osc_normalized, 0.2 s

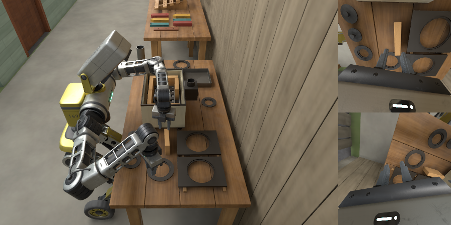R 330 -400 250, -1 1 -100, -54 84 1, 29. L 381 -94 173, 0 1 -100, 98 -21 0, 34. Base. Camera 405 -950 1065, 0 73 -68, 100 -1 -1

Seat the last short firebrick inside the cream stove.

[0.000, 0.000, 0.000, 0.000, 0.000, 0.000, 0.48, 0.046, 0.036, -0.216, -0.013, 0.002, 0.235, 0.39, 0.000, 0.000, 0.000]
